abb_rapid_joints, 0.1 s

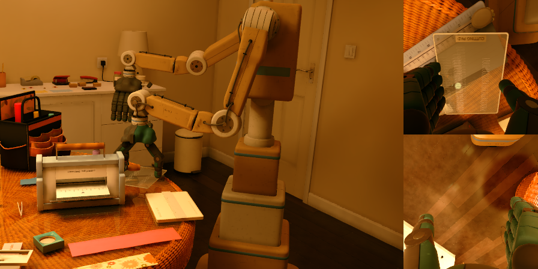R joints 51 12 47 14 -95 -84, 662 -242 887, 0 0 -100, 0 100 0, 156, tips 0 -96 181, 43 93 184, 14 93 184, -14 93 184, -43 93 184. L joints 8 10 97 10 -105 0, 431 283 792, -1 0 -100, -100 7 1, 123, tips 0 76 180, 43 -73 184, 14 -73 184, -14 -73 184, -43 -73 184. Torso joints 607. Camera -71 1832 1362, 17 -95 -25, -98 -19 6
T_ROB_R: MoveAbsJ [50.5,11.8,46.7,13.7,-95.3,-84.3], vmax, fine, tool0;
T_ROB_R: g_MoveTo 156.4;
T_ROB_R: Set_thumb [0.0,-95.8,180.6];
T_ROB_R: Set_index [42.7,92.9,183.7];
T_ROB_R: Set_middle [14.2,92.9,183.7];
T_ROB_R: Set_ring [-14.2,92.9,183.7];
T_ROB_R: Set_little [-42.7,92.9,183.7];
T_ROB_L: MoveAbsJ [8.3,9.6,96.9,10.2,-104.8,-0.2], vmax, fine, tool0;
T_ROB_L: g_MoveTo 122.8;
T_ROB_L: Set_thumb [0.0,75.7,180.3];
T_ROB_L: Set_index [42.7,-72.9,184.0];
T_ROB_L: Set_middle [14.2,-72.9,184.0];
T_ROB_L: Set_ring [-14.2,-72.9,184.0];
T_ROB_L: Set_little [-42.7,-72.9,184.0];
Set_torso [606.8];

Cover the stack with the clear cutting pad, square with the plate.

T_ROB_R: MoveAbsJ [50.6,11.8,46.4,13.7,-95.1,-84.3], vmax, fine, tool0;
T_ROB_L: MoveAbsJ [8.1,9.3,95.9,9.8,-103.5,-0.4], vmax, fine, tool0;
T_ROB_L: g_MoveTo 123.6;
T_ROB_L: Set_thumb [0.0,76.4,181.0];
T_ROB_L: Set_index [42.7,-73.3,183.9];
T_ROB_L: Set_middle [14.2,-73.3,183.9];
T_ROB_L: Set_ring [-14.2,-73.3,183.9];
T_ROB_L: Set_little [-42.7,-73.3,183.9];
